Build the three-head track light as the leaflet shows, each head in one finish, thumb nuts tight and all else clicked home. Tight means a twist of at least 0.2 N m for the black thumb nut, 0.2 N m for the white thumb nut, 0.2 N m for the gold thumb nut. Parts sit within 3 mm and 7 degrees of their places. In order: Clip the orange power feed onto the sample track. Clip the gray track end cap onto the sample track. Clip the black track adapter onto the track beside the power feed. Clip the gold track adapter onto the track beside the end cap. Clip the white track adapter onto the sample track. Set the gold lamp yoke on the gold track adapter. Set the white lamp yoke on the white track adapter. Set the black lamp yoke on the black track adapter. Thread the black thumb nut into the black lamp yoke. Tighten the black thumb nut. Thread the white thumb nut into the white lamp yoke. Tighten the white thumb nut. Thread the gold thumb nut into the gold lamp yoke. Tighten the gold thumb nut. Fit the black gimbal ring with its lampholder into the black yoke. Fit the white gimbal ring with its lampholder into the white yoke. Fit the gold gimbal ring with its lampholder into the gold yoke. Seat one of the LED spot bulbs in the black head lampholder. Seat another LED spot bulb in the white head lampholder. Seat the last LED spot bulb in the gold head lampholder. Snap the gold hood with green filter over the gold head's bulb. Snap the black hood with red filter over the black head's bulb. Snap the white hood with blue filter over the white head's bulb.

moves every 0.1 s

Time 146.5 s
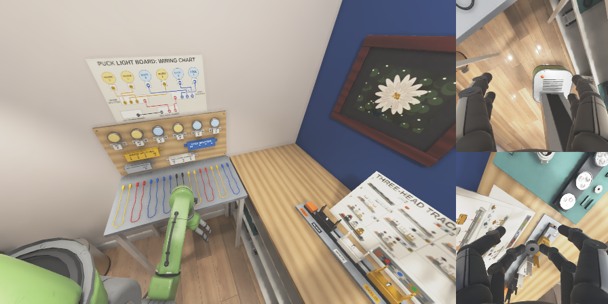C538 R677640272501600500441501420086t518449647i518551646m482519648r482481647e606594246 L465675329499600500597501478126t518574647i518426647m482426647r482574647e460638256

R469505544500492501500
R469507544500492501500
R468507544501492501500
R468506544501493501500
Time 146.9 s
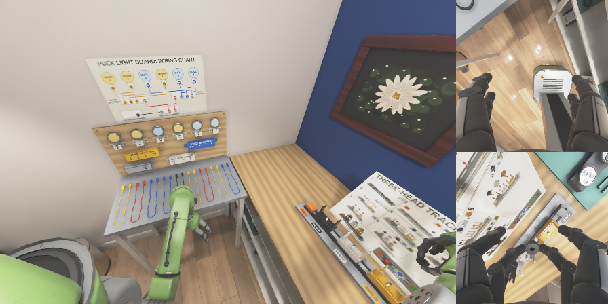C538 R664643291500600500450500413086t518449647i518551646m482519648r482481647e599597252 L465675329499600500597501478126t518574647i518426647m482426647r482574647e460638256

R468507544500493500500
R468507544500493500500
R468507544501493500500
R469505543501493500500
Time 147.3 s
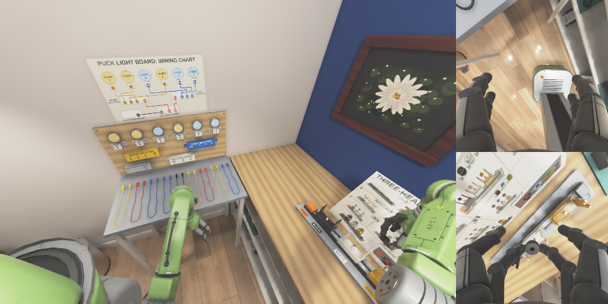C538 R651646310500600500459500409086t518449647i518551646m482519648r482481647e594600260 L465675328500600500597500478126t518574647i518426647m482426647r482574647e460638256

R469506543501493501500
R469506543501493501500
R469507544501494500500
R469507544501494500500
